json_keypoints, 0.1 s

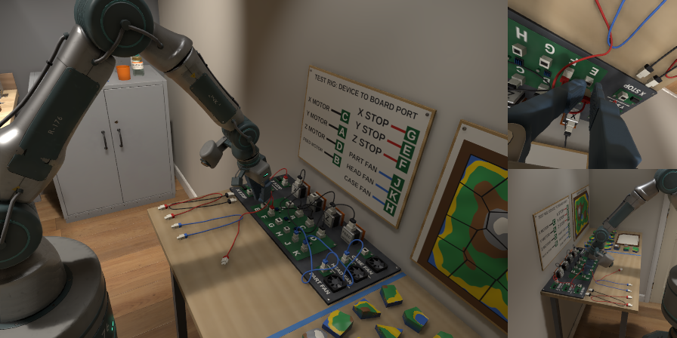R 539 341 62, 27 23 -94, -60 80 2, 12. Base. Camera 431 -500 628, 9 87 -49, 100 -8 5
{"arm": {"points": [506.4, 313.7, 174.7, 548.3, 328.5, 62.1, 529.1, 354.1, 62.8]}, "base": [0.0, 0.0, 0.000]}

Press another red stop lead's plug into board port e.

{"arm": {"points": [506.3, 313.8, 171.1, 544.7, 333.5, 58.7, 532.7, 349.5, 59.2]}}
